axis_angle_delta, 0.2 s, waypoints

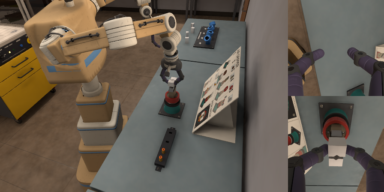R 475 -189 196, 5 17 -98, -94 35 1, 21, tips 0 -17 145, 0 20 146. L 451 242 180, 40 -3 -91, 85 -36 39, 40, tips 0 28 146, 0 -28 147. Base. Camera 401 -981 780, -6 76 -64, 100 2 -7

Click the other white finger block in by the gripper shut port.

right position: -0.1 0.0 -1.1; rotation: -0.85 -0.50 0.16 0.4; gripper: 0.6; thumb: 0.0 3.2 -1.8; index: 0.0 -4.8 -3.2
left position: -0.1 0.0 0.0; rotation: 0.99 -0.12 0.04 0.1; gripper: 4.0; index: 0.0 0.0 0.0
base: 0.0 0.0 0.0
